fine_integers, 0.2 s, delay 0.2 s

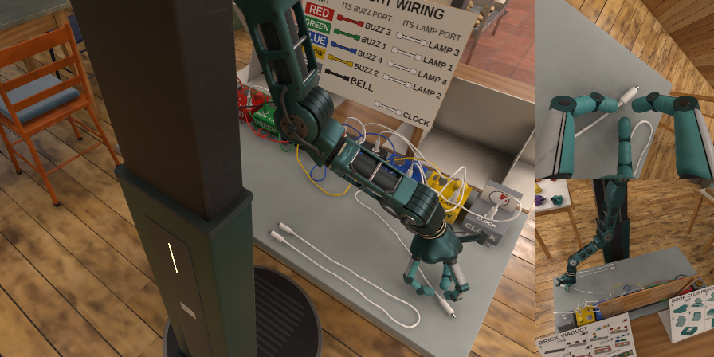R 142 -451 23, -28 -48 -83, -96 8 27, 23, tips 0 -20 136, 17 10 137, -18 10 136. Base. Camera -417 -411 781, 57 43 -70, 60 -80 1
14203,-45140,2274,18095,-18241,1988,2350,0,-1965,13616,1722,994,13652,-1785,1031,13621,0,0,0

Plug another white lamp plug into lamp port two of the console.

13756,-45973,623,18101,-18244,2005,2363,0,-2040,13626,1752,961,13646,-1751,1038,13606,14,-2,-2
